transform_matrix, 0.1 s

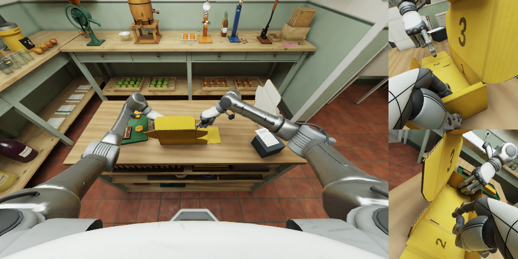R 611 -75 865, -7 0 -100, 5 100 -1, 0, tips 27 86 102, 31 119 131, 6 44 71, -10 41 64. L 597 201 831, -34 -2 -94, 0 100 -2, 4, tips 18 -44 133, 25 -64 135, 7 -65 133, -11 -64 131. Base. Head 0 52. Camera 132 0 1475, 61 0 -79, 0 -100 0
right matrix: -0.997 0.045 -0.067 0.611 0.046 0.999 -0.004 -0.075 0.067 -0.007 -0.998 0.865; gripper: 0.000; thumb: 0.027 0.086 0.102; index: 0.031 0.119 0.131; middle: 0.006 0.044 0.071; ring: -0.010 0.041 0.064
left matrix: -0.939 -0.002 -0.343 0.597 0.006 1.000 -0.023 0.201 0.343 -0.024 -0.939 0.831; gripper: 0.004; thumb: 0.018 -0.044 0.133; index: 0.025 -0.064 0.135; middle: 0.007 -0.065 0.133; ring: -0.011 -0.064 0.131
base: 0.000 0.000 0.000
head: 0.001 0.909

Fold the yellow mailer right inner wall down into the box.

right matrix: -0.998 0.007 -0.056 0.599 0.007 1.000 0.001 -0.066 0.056 0.001 -0.998 0.830; thumb: 0.027 0.086 0.103; middle: 0.006 0.043 0.070
left matrix: -0.939 -0.001 -0.344 0.597 0.007 1.000 -0.022 0.201 0.344 -0.023 -0.939 0.830; gripper: 0.000; thumb: 0.012 -0.069 0.120; index: 0.022 -0.047 0.128; middle: 0.006 -0.059 0.131; ring: -0.011 -0.061 0.130
head: 0.000 0.906
